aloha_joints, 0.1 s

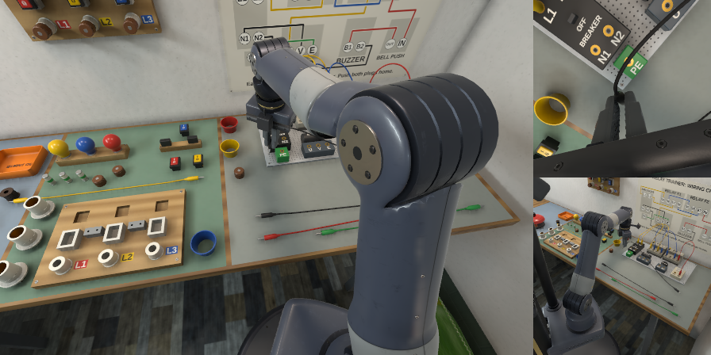R joints -40 35 64 -1 80 46, 461 329 93, 4 0 -100, -10 -99 0, 10. Torso joints 327. Base. Head 20 52. Camera 12 180 545, 58 21 -79, 34 -94 0
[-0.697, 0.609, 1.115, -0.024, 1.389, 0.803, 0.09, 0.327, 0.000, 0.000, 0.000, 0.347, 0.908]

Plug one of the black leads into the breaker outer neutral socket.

[-0.721, 0.561, 1.190, -0.116, 1.243, 0.694, 0.00, 0.327, 0.000, 0.000, 0.000, 0.347, 0.908]
